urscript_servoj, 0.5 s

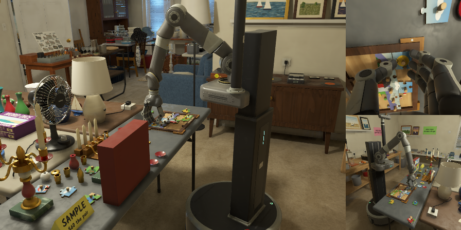R joints -36 44 -14 119 26 21 -20, 490 180 46, 5 1 -100, 98 18 5, 27, tips 0 -28 176, 30 23 178, 0 23 179, -30 22 178. Torso joints 779. Base. Camera -743 1473 722, 60 -72 -34, -77 -63 -2
servoj([-0.6208, 0.7628, -0.2495, 2.0764, 0.4616, 0.3649, -0.3552])
rq_move(210)
set_thumb([0.000, -0.028, 0.176])
set_index([0.030, 0.023, 0.178])
set_middle([0.000, 0.023, 0.179])
set_ring([-0.030, 0.022, 0.178])
set_torso([0.779])
set_base([0.000, 0.000, 0.0000])

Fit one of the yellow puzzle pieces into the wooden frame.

servoj([-0.8550, 0.7865, -0.3923, 1.9532, 0.4390, 0.5616, -0.0728])
rq_move(214)
set_thumb([0.000, -0.026, 0.176])
set_middle([0.000, 0.023, 0.178])
